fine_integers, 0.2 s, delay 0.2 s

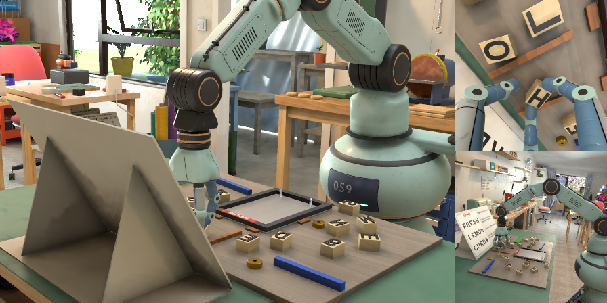R 604 1 37, 1 0 -100, -53 85 -1, 39, tips 0 -27 146, 24 13 146, -25 14 146. Base. Camera 1264 735 412, -69 -68 -23, -70 71 2
60407,141,3718,-8571,30181,-77,3907,0,-2679,14611,2398,1299,14612,-2509,1359,14648,0,0,0

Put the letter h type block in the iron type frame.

60408,136,5510,-8570,30179,-80,3934,0,-2779,14611,2389,1446,14709,-2314,1412,14651,2,0,0
